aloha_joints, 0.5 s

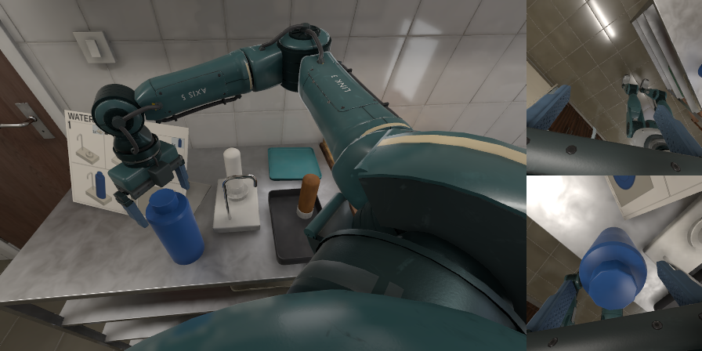R joints 104 37 -104 106 -81 82 -127, 440 -138 206, 0 0 -100, 23 -97 0, 107. L joints -16 136 36 76 132 -109 15, 402 377 521, 0 0 -100, 0 -100 0, 110. Torso joints 474. Base. Head -48 43. Camera 85 -62 557, 49 -54 -68, -74 -67 0
[-0.276, 2.379, 0.622, 1.330, 2.309, -1.904, 0.263, 1.00, 1.811, 0.652, -1.822, 1.844, -1.415, 1.423, -2.218, 0.97, 0.474, 0.000, 0.000, 0.000, -0.837, 0.751]

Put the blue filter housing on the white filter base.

[-0.275, 2.377, 0.621, 1.334, 2.308, -1.901, 0.264, 1.00, 1.742, 0.643, -1.881, 1.844, -1.495, 1.336, -2.203, 0.97, 0.475, 0.000, 0.000, 0.000, -0.835, 0.750]
